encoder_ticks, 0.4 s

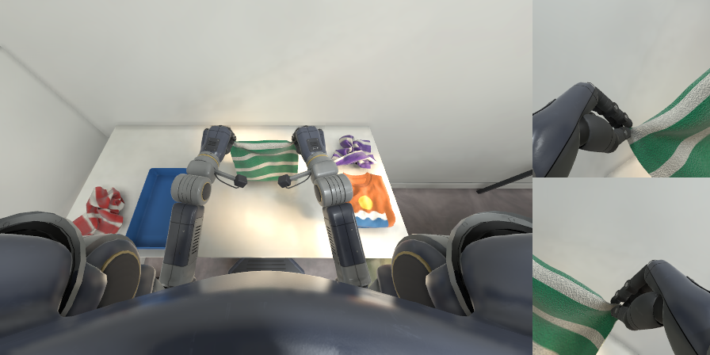R joints 4 -11 -19 125 -10 -37 6, 475 -98 275, 64 11 -76, 75 13 64, 0, tips 15 40 125, 21 53 126, 2 49 127, -12 47 121, -28 49 109. L joints 5 -12 -16 126 -1 -37 -2, 476 114 275, 63 -12 -76, -75 14 -64, 0, tips 15 -41 124, 22 -52 126, 6 -48 125, -13 -47 122, -28 -48 109. Torso joints 688. Base. Head 0 62. Camera 96 0 731, 47 0 -88, 0 -100 0
2090,1917,1827,3474,1930,1622,2115,0,15,40,125,21,53,126,2,49,127,-12,47,121,-28,49,109,2104,1912,1870,3479,2035,1627,2020,0,15,-41,124,22,-52,126,6,-48,125,-13,-47,122,-28,-48,109,688,0,0,2048,2047,2753

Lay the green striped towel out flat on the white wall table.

2083,1765,1837,3472,1898,1747,2111,0,20,78,104,19,28,114,6,36,120,-12,47,121,-28,49,109,2085,1765,1892,3479,2041,1743,1988,0,20,-77,104,18,-27,114,5,-39,120,-13,-47,122,-28,-48,109,688,0,0,2048,2047,2752
